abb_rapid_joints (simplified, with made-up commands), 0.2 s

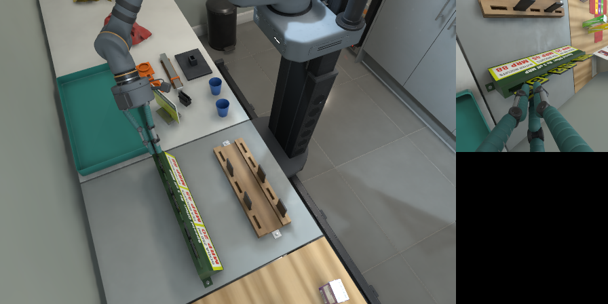R joints 14 -30 56 83 41 53 -71, 631 257 995, -1 60 -80, -50 69 52, 10. Torso joints 875. Camera 632 765 1722, -22 -48 -85, -91 42 0
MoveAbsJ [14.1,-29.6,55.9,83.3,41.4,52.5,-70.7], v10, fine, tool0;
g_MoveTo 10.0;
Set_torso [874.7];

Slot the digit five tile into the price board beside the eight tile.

MoveAbsJ [14.2,-29.7,56.0,83.4,41.7,52.4,-70.9], v10, fine, tool0;
g_MoveTo 0.1;
